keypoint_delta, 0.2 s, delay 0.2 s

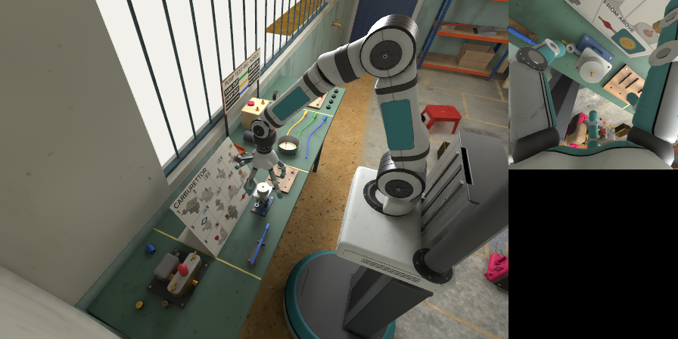R 29 765 669, 1 100 -4, 68 2 73, 130, tips 0 -73 147, 113 -37 129, 42 59 147, -43 59 147, -110 -35 132. Base. Camera 935, -1 73 68, 100 1 0

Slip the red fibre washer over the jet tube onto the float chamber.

R515491529515502526485499480t500510500i500500500m490486500r510486500l497499497
